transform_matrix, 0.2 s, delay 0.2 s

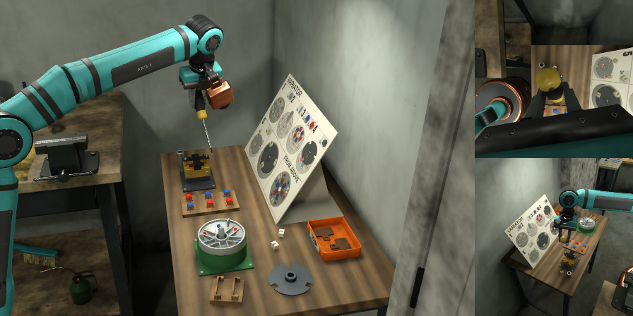R 575 513 244, -13 25 -96, 89 45 -1, 33. Camera 748 -791 826, -4 86 -51, 100 4 -2
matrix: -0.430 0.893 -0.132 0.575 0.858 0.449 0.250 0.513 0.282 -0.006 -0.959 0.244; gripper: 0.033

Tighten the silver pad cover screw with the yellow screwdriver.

matrix: -0.369 0.825 -0.428 0.536 0.540 0.565 0.623 0.462 0.756 -0.001 -0.654 0.296; gripper: 0.023
